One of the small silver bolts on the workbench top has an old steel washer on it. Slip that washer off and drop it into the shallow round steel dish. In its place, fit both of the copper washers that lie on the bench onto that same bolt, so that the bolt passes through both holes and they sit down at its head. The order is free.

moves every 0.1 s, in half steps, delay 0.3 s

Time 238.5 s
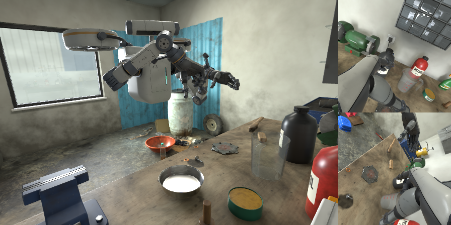C514 R528526418523595481569498573072t515488623i515606624m506544574r490540566l479539559e448510428 L571524463483550415403508525096t515512623i521394624m504394625r487393622l472396602e554555555

R498494504503498500500
hold
hold
hold
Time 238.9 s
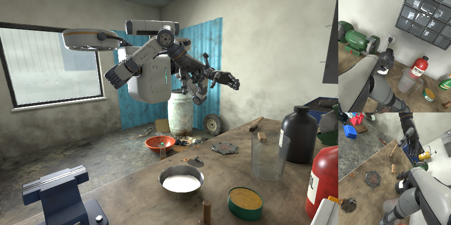C514 R527523420521597486566497575072t515488623i515606624m506544574r490540566l479539559e450508428 L571524463483550415403508525096t515512623i521394624m504394625r487393622l472396602e554555555

R500504500 L500502500
R500510500e497504500 L500510500e500510500
R500520500e499514498 L500522500e502522499
R499530498e500528500 L500532500e502532499
R499540498e500538500 L500538500e500538500
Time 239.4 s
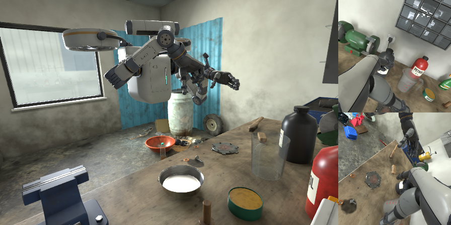C514 R527524420521597486566497575072t515488623i515606624m506544574r490540566l479539559e450508428 L571525463483550415403508525096t515512623i521394624m504394625r487393622l472396602e554555555

R500550500e500546500 L500548500e495544503
R500552500e500548500 L500552500e495546506
R500548500e500544500 L500548500e496544505
R500542500e500540500 L500542500e498542501
